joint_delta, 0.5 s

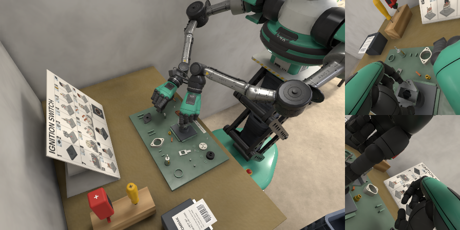R joints 62 50 -90 96 -31 -24 92, 597 -119 90, 60 14 -79, 64 51 58, 2, tips 17 34 107, 19 59 108, 6 44 74, -10 40 66, -21 39 60. L joints 68 6 -83 76 30 -100 110, 526 -22 84, 2 -2 -100, -73 -68 0, 32, tips 15 -14 124, 15 -76 125, 6 -45 62, -10 -43 56, -22 -42 51. Torso joints 306. Base. Camera 851 440 745, -34 -58 -74, -87 50 0

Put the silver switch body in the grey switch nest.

R500500500500500500500501t500500500i500500500m500500501r500500500l500500499 L491497495492492509503484t501481497i502519496m500500500r500500500l501501501
